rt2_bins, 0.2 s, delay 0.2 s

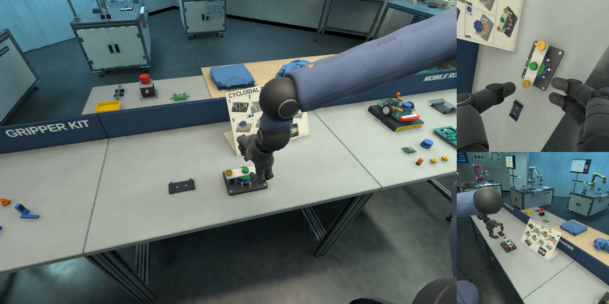R 632 -216 194, 48 2 -88, -83 -31 -46, 60, tips 0 -42 168, 15 41 169, -15 41 169. Base. Head -13 44. Camera 136 -26 762, 70 -16 -70, -23 -97 0

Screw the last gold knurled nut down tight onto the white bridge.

0 124 125 131 108 122 158 155 128 128 128 128 128 128 128 128 128 128 128 128 128 128
